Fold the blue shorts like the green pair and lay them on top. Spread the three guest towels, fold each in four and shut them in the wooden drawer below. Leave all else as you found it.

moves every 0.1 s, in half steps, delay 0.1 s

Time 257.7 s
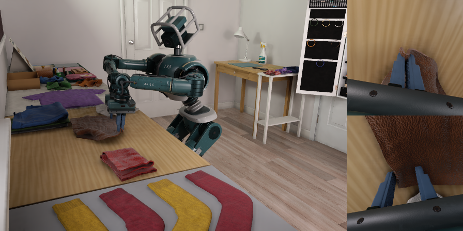C517 R422634654495600498403495477034e404570727 L439620571489599495408488462004e520574582

R497508501500500500497
R496508499
R496508499502500501496
R496506499
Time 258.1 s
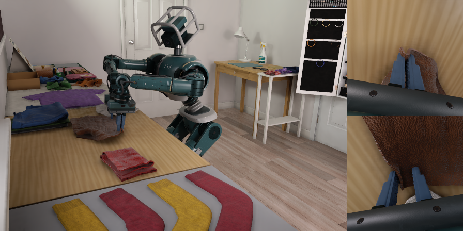C517 R421634653494600498403494477025e403570727 L440620571489599495408488462004e520574582

R496508499501500503494
R493508500
R493506500499500502493
R491506499499500504500
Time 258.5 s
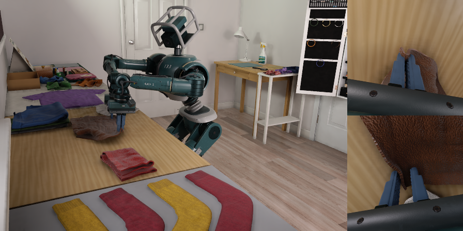C517 R420634653493600498403492477019e404570727 L440620571489599495408488462004e520574582

R493508500499500504494
R493508500499500504500
R493508500499500504494
hold
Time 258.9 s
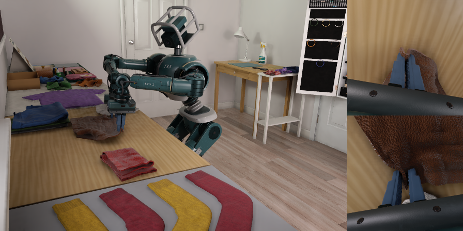C517 R419634653490599497403489477013e404570727 L440620571489599495408488462004e520574582

R497508501
hold
hold
hold
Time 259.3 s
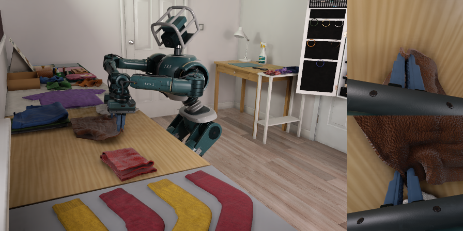C517 R419634653489599497403488477009e404569727 L440620571489599495408488462004e520574582

R497508501
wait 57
R494484501501498503500 L499498497500502500500
R490462501 L499494497499506502500
R488452500501496503500 L501488498499508504500
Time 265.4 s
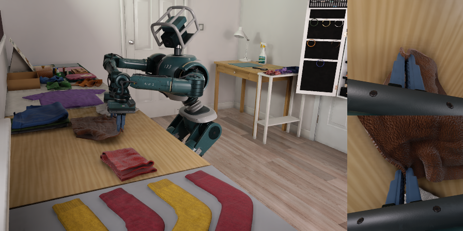C517 R418631653488599497404487476005e404568727 L439620571489599495408488463004e520574582

R491448499499496504500 L503484499499508504500
R491446499499496504500 L501482498499506502500
R489448498501496503500 L501480498499506502500
R489448498499494504500 L500476500499504504500
